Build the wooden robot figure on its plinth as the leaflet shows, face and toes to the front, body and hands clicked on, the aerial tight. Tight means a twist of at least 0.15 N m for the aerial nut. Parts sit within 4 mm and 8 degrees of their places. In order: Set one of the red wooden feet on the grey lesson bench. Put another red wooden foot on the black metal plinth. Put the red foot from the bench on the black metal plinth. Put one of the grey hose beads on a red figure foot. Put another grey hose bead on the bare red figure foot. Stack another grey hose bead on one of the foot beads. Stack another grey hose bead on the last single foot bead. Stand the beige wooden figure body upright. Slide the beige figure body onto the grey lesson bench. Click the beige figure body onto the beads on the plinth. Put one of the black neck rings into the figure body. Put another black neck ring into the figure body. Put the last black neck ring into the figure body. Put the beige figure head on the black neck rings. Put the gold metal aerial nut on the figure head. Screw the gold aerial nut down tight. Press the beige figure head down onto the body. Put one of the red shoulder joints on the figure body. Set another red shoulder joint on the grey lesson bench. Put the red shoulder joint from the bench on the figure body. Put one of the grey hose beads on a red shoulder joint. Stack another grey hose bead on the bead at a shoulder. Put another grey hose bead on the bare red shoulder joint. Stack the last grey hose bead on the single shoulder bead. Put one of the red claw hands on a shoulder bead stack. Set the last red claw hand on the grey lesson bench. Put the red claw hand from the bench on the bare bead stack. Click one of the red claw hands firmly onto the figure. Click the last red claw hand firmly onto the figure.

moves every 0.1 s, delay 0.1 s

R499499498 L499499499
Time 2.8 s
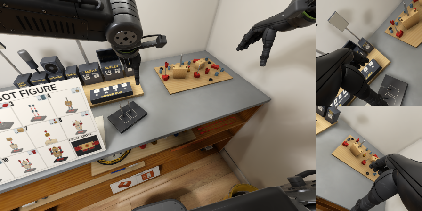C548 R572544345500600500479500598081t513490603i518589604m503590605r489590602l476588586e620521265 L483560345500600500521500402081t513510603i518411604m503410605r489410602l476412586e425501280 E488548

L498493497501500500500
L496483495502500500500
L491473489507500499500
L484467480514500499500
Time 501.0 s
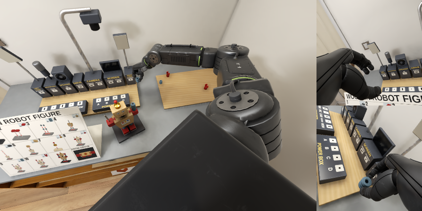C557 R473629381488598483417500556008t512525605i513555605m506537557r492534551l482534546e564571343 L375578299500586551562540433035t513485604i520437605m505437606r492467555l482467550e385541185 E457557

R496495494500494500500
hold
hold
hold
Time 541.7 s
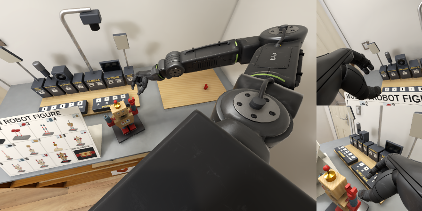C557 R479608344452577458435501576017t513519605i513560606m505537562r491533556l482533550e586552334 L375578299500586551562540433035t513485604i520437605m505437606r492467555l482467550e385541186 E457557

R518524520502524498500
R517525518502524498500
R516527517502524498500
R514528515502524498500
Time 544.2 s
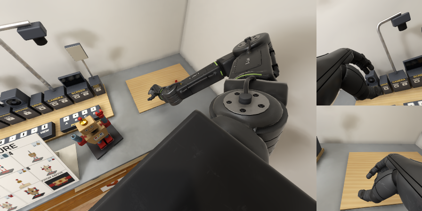C558 R490639358442582501502501600017t513519605i513560606m505537562r491533556l482533550e576561339 L375578299499586551562540433035t513485604i520437605m505437606r492467555l482467550e384541185 E457557

hold
hold
hold
hold
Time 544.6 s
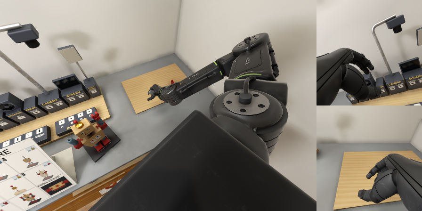C557 R490639358442582501502500600017t513519605i513560606m505537562r491533556l482533550e577561339 L375578299500586551562540433035t513485604i520437605m505437606r492467555l482467550e385541186 E457557

hold
hold
hold
hold
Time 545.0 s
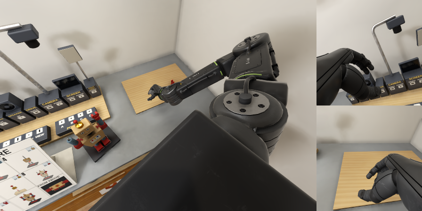C557 R490639358442582501502500600017t513519605i513560606m505537562r491533556l482533550e576561339 L375578299499586551562540433035t513485604i520437605m505437606r492467555l482467550e385541185 E457557

R508502506500504500500t500498500i500502500
R516505515500508500500
R528509526500514501500
R536512535500518501500
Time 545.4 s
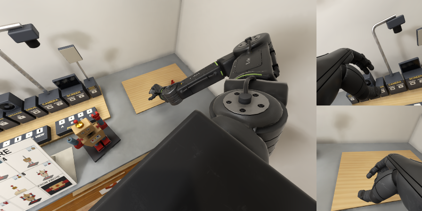C557 R492640360443582503505500600018t513518605i513562606m505537562r491533556l482533550e577561339 L375578299500586551562540433035t513485604i520437605m505437606r492467555l482467550e385541186 E457557

R542514541501521501500
R544515543501522501500
R545515544501523501500
R545515544501523500500
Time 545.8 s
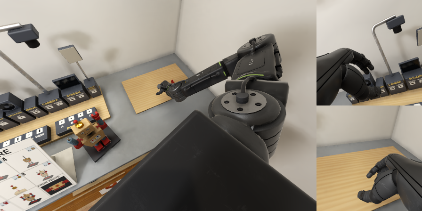C557 R504644373443581515526500596019t513517605i513562606m505537562r491533556l482533550e580561337 L375578299500586551562540433035t513485604i520437605m505437606r492467555l482467550e385541185 E457557

R545515544501524500500
R545515544501524500500
R544515543501523500500e497512499
R541514541501522500500e497516498
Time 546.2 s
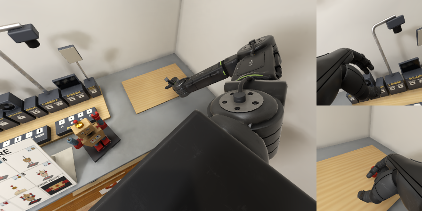C557 R520649388449580530551500586019t513517605i513562606m505537562r491533556l482533550e580562337 L375578299500586551562540433035t513485604i520437605m505437606r492467555l482467550e385541185 E457557

R535512534501518500500e497516498
R527509526501514500500e496513499
R516505515500509500500
hold
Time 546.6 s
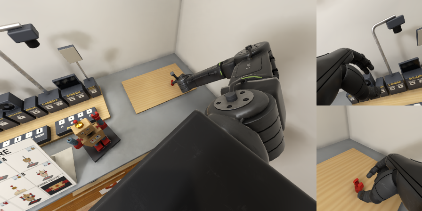C557 R532654401456580541568500573019t513517605i513562606m505537562r491533556l482533550e579566336 L375578299500586551562540433035t513485604i520437605m505437606r492467555l482467550e385541185 E457557

hold
hold
hold
R496506502
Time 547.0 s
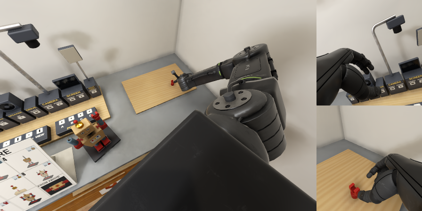C557 R534655403458580542571500571019t513517605i513562606m505537562r491533556l482533550e579568336 L375578299500586551562540433035t513485604i520437605m505437606r492467555l482467550e385541185 E457557

R492513506
R488521510
R488524511
R490523508
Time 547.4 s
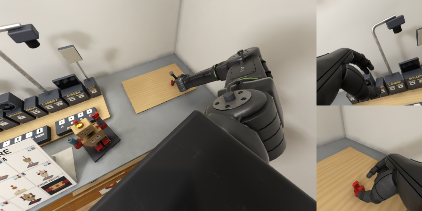C557 R531659405458580542571500571019t513517605i513562606m505537562r491533556l482533550e575571337 L375578299500586551562540433035t513485604i520437605m505437606r492467555l482467550e385541185 E457557

R494520505
R497517502
R500515500
R500510499
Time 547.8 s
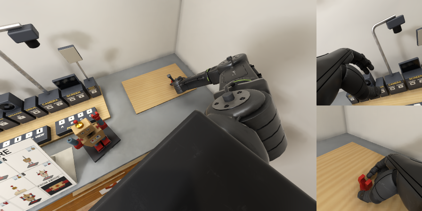C557 R529666407458580542571500571019t513517605i513562606m505537562r491533556l482533550e570577338 L375578299500586551562540433035t513485604i520437605m505437606r492467555l482467550e385541185 E457557

hold
R500501499
hold
hold
hold
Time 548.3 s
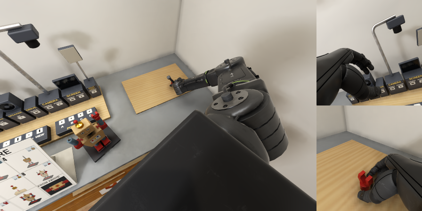C557 R529668407458580542571500571019t513517605i513562606m505537562r491533556l482533550e569580337 L375578299500586551562540433035t513485604i520437605m505437606r492467555l482467550e385541185 E457557

Rt500507500i500493500
hold
Rt500507499i500493499
Rt500506499i500493499
Rt500505500i500494500
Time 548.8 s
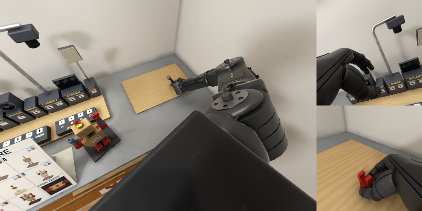C557 R529668407458580542571500571009t513524605i513555606m505537562r491533556l482533550e569580337 L375578299500586551562540433035t513485604i520437605m505437606r492467555l482467550e385541185 E457557

Rt500503499i500496499m500500499
Rt501505498i501495498m500500497r500500498l501500498
Rt500509498i501492498
R500495498m500500497r500500497e504502497
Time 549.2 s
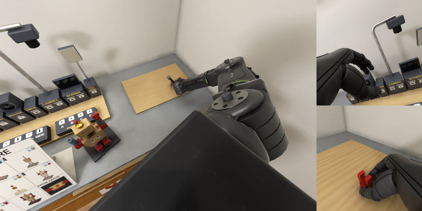C557 R529668407458580542571500571008t513524604i513554605m505537560r492533555l482533549e569580337 L375578299500586551562540433035t513485604i520437605m505437606r492467555l482467550e385541185 E457557

R499487497m500500497l500500498e510499496
R495483489500497500500t501508498i501491498r500500498e516496494
R487485476500491500500m500500498r500501498l500500498e518496492
R478491463501484500500l500501499e519499489
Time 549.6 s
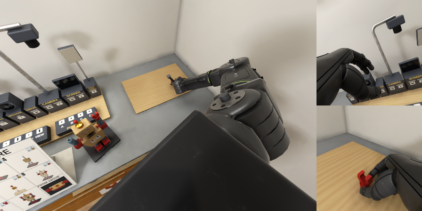C557 R528665406457580542570500571007t512525605i513554606m505537557r492533552l482533547e571579336 L375578299500586551562540433035t513485604i520437605m505437606r492467555l482467550e385540185 E457557

R472496454501479501500m500500499l500501499e519503486
R469498450500477501500e517505486
R469499448500476501500m500500499r500501499e514504488
R468500447500476500500
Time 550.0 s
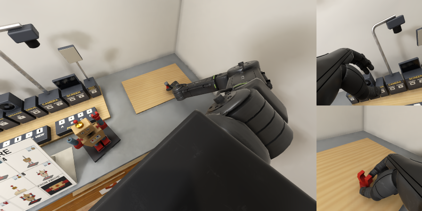C557 R519664391449580531552500585008t512525605i513554606m505537556r492534551l482534546e578579332 L375578299500586551562540433035t513485604i520437605m505437606r492467555l482467550e385541185 E457557

R468500447500476500500
R468500447500475500500
R468500447500475501500
R468500447500475501500
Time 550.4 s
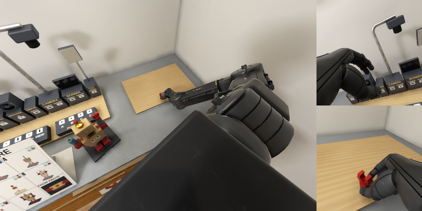C557 R508664374443580517527499596008t512525605i513554606m506537556r492535550l482534546e581580330 L375578299500586551562540433035t513485604i520437605m505437606r492467555l482467550e385541186 E457557

R467500447500476501500
R467500447500476500500e496506500
R467500447499476500500
R467500447499475500500
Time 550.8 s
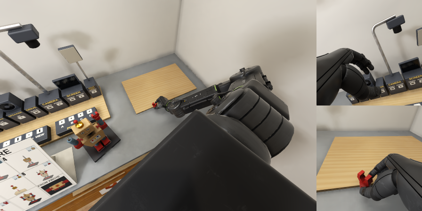C557 R497664356440580501500499600008t512525605i513554606m506537556r492535550l482534546e581582329 L375578299500586551562540433035t513485604i520437605m505437606r492467555l482467550e385541186 E457557

R467500447499475501500
R468501448500476501500
R468501449500476501500
R474504457500480500500e486513501
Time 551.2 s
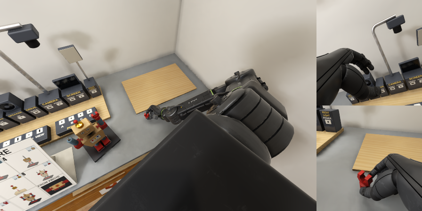C557 R486664338442580484473500596008t512525605i513554606m506537556r492535550l482534546e578585328 L375578299500586551562540433035t513485604i520437605m505437606r492467555l482467550e385541186 E457557

R481507469500486500500e487511501
R489511481500491500500
R495513490499494500500
R498513494
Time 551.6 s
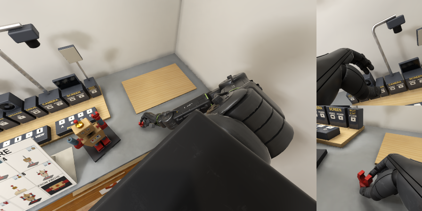C557 R479667328446580475458500591008t512525605i513554606m506537556r492535550l482534546e574589328 L375578299500586551562540433035t513485604i520437605m505437606r492467555l482467550e385541186 E457557

R500511497
R500508498
R500505499
hold
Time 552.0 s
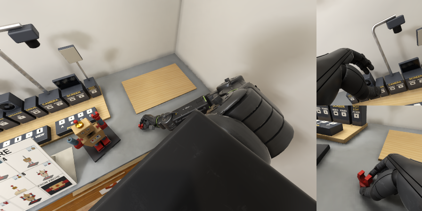C557 R479671327446580473456500590008t512525605i513554606m506537556r492535550l482534546e573592327 L375578299500586551562540433035t513485604i520437605m505437606r492467555l482467550e385541186 E457557

R501500500
hold
hold
hold
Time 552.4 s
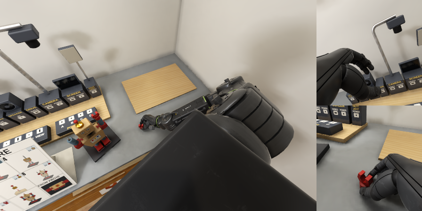C557 R479671327446580473456500590008t513525605i513553606m506537556r492535550l482534546e573592327 L375578299500586551562540433035t513485604i520437605m505437606r492467555l482467550e385541186 E457557

hold
R501500501
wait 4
Lt500502501i499496501m500503498
Lt500510502i497487502m499515489
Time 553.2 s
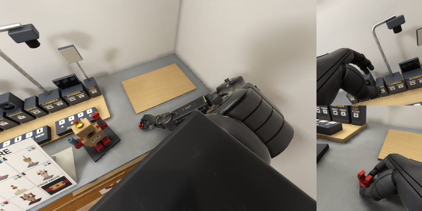C557 R479671328446580473456500590008t513525605i513553606m506537556r492535550l482534546e573592327 L375578299500586551562540433035t513485604i520437605m505437605r492467555l482467550e385541186 E457557

Lt500519500i496479500m499525473
Lt500521498i495480498m500520465
Lt500516497i495487497m501510471
Lm501502487
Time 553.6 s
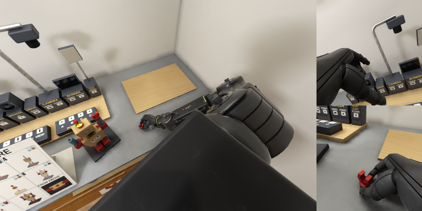C557 R479671328446580473456500590008t513525605i513553606m506537556r492535550l482534546e573592327 L375578299500586551562540433054t513505604i515414605m505463573r492467555l482467550e385541186 E457557

Lm500501495
Lm500500497
Rt500506498i501493498 Lt500492502i500502501
Rt500502500i500498500 Lt500486501i500508501
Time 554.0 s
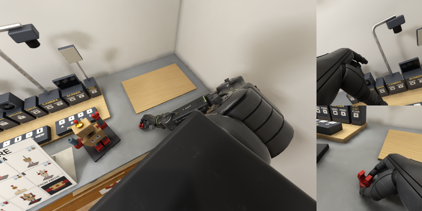C557 R479671328446580473456500590008t513525605i513553606m506537556r492535550l482534546e573592327 L375578299500586551562540433061t512510603i513411604m505463563r492467555l482467550e385541186 E457557

Rt500499500i500501500 Lt500484501i500511501
Rt500499500i500502500 Lt500488500i500511500
Rt500499500i500502500 Lt500489500i500512500
Rt500498500i499502500 Lt500489500i500513500
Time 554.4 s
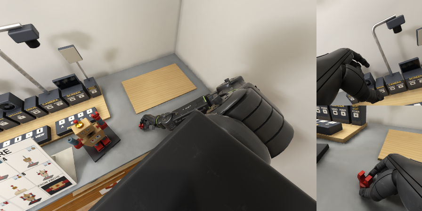C557 R479671328446580473456500590010t512523605i513555606m506537556r492535550l482534546e573592327 L375578299500586551562540433037t512493605i513424605m505463563r492467555l482467550e385541186 E457557

Rt500495500i499506500m500500501r500500501l500500501 Lt500494500i500512500
Ri500505499m500500502r500500502 Li500505500
Rt500498499l500500502 Lt500499500i500504500
Rm500500502r500500502 Lt500501500i499500500
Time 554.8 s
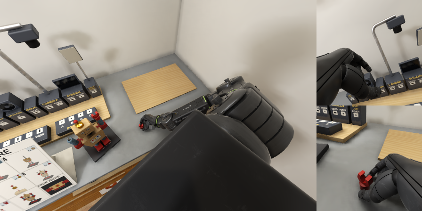C557 R479671328446580473456500590017t512519605i512560606m506537557r492535552l482534546e573592327 L375578299500586551562540433023t512485605i513436605m505463563r492467555l482467550e385541186 E457557

Ri500499500m500500505 Lt500495499i500507499m500500499
Ri500499500r500500502l500500501 Lt500498500i500501500m500500499
R500498499m500500502l500500501 L502499499t501493499i501506499
R500491499m500500501l500500501 L509496501500501499500t500501500i500498500m500500501
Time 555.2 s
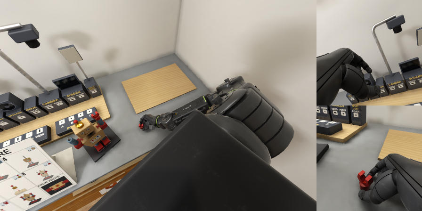C557 R479671328446580473456500590017t512519604i512560605m506537562r492535554l482534548e573592327 L375578299500586551562540433018t513483604i513440605m505463562r492467555l482467550e385541186 E457557

R501482500r500499501 L519494504500502498500t500501500
R504469503501500500500 L534499508499503497500
R509458508502500499500r500499501l501499501 L547509512499504495500
R517451517504500498500 L557518515498505494500
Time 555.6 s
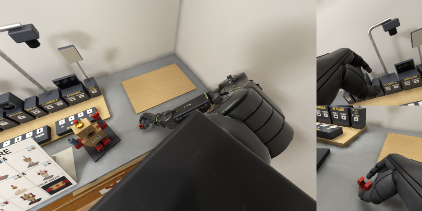C557 R480665328447580474456500590016t512519604i512560605m506537562r492534555l481534549e574589329 L382578301503586550562538431019t513483604i513439605m505463563r492467555l482467550e385540187 E457557

R525449526505500497500 L561522516498506493500e495504531
R530449532506500497500 L562523516498506493500
R533449535506501496500 L562523516498506492500
R534450536506501496500 L562523515498506492500
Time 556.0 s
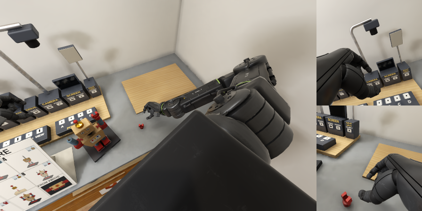C557 R487648337449584479456496590016t512519604i512560605m506537562r492533555l482533550e581574332 L401585306512587548560532427019t513483604i513438605m505463563r492467555l482467550e383541196 E457557

R535450536506501496500 L562523515498506492500e500512544
R534450536507501496500 L562523515498506493500
R534450535507501496500 L562523515498506493500
R534450536507501496500 L562524515498506493500
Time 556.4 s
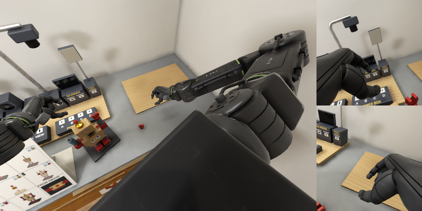C557 R499632349453587486457492590016t512519604i512560605m506537562r492533555l482533550e589555330 L422593311523587544557525422019t513483604i513438605m505463563r492467555l482467550e383546210 E457557

R534450535506501496500 L561523516498505493500e511521550
R534450535506502496500 L561524516498505492500e515520551
R534450535506502496500 L561524515498505492500
R533451535507502496500 L560526514497505493500
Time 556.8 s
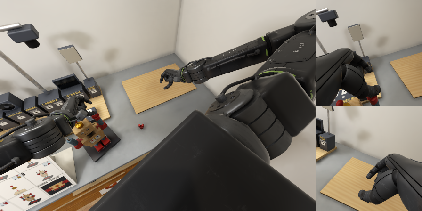C557 R510615361458590493458488590016t512519604i512560605m506537562r492533555l482533550e594536324 L443601316532586540554518418019t513483604i513438605m505463563r492467555l482467550e386552226 E457557

R531453533506501496500 L558529514497505493500
R526461527505501497500 L551538512497505493500e524533535
R520470520504501498500 L542547510498505493500e524537526
R512482511 L531556507498505493500e521540515
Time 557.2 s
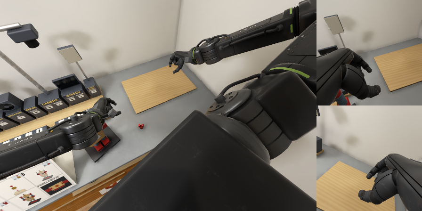C557 R520601372461592499459484590016t512519604i512560605m506537562r492533555l482533550e594520317 L461611321541584535551511415019t513483604i513438605m505463563r492467555l482467550e394562241 E457557

R505490505 L522562505498505493500e519542506
L515566503497505493500e518543500
R500498499 L510568501497504493500e517541496
L506568500497503495500e518540495
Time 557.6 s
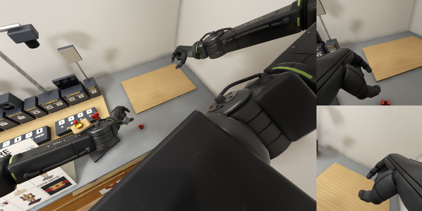C557 R522598375462592500459483590016t512519604i512560605m506537562r492533555l482533550e594517315 L470632323550581530546504411019t513483604i513438605m505463563r492467555l482467550e400575245 E457557

L503564499498502496500e519538494
L501554498e517532494
L500542497e515525494
L499526497
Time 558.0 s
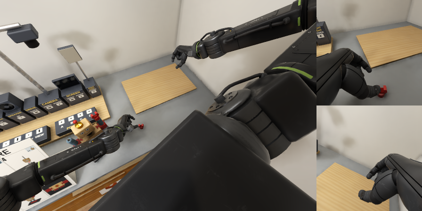C557 R522598375462592500459483590016t512519604i512560605m506537562r492533555l482533550e594517315 L472652324554580526544500410019t513483604i513438605m505463563r492467555l482467550e407588243 E457557

L499512498
hold
L499500499
hold
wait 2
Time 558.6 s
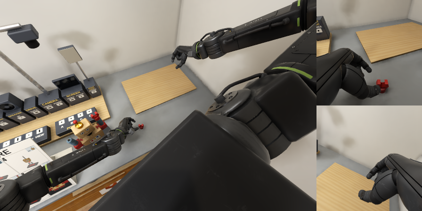C557 R522598375462592500459483590016t512519604i512560605m506537562r492533555l482533550e594517315 L471657323554580527544500410019t513483604i513438605m505463563r492467555l482467550e409592242 E457557

hold
R500499497 L499499499
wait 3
L504506501
L509514503
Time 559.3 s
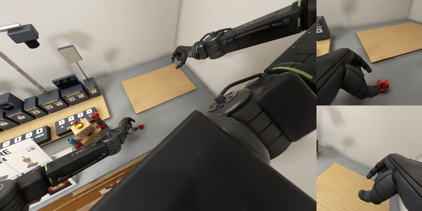C557 R522598374462592500459483590016t512519604i512560605m506537562r492533555l482533550e594517315 L471657324554580527544500410019t513483604i513438605m505463563r492467555l482467550e409592242 E457557

L514522505
L515525505500499500500
L512523504
L508521502e517513503
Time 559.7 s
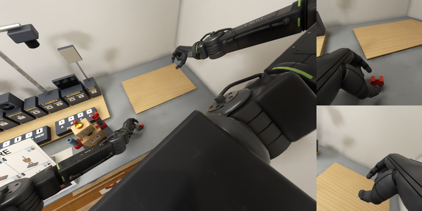C557 R522598374462592500459483590016t512519604i512560605m506537562r492533555l482533550e594517314 L475664325554580527544500410019t513483604i513438605m505463563r492467555l482467550e414596243 E457557

L504518500e513510501
L501516499e510508500
L500510498e507506500
L500505499e504503500
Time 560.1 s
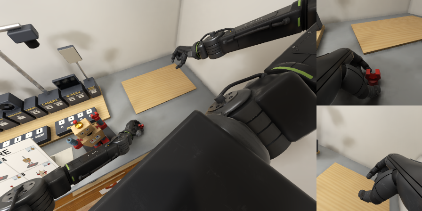C557 R522598374462592500459483590016t512519604i512560605m506537562r492533555l482533550e594517315 L477670326554580527545500411019t513483604i513438605m505463563r492467555l482467550e419600243 E457557

Le502501501
L500500499
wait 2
Lt500495500i500503500
hold
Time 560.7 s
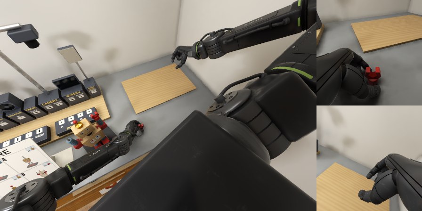C557 R522598374462592500459483590016t512519604i512560605m506537562r492533555l482533550e594517315 L477671326554580527545500411019t513483604i513438605m505463563r492467555l482467550e420601243 E457557

hold
Lt500497500i500503500
Lt500497500
Lt500497500i500503500
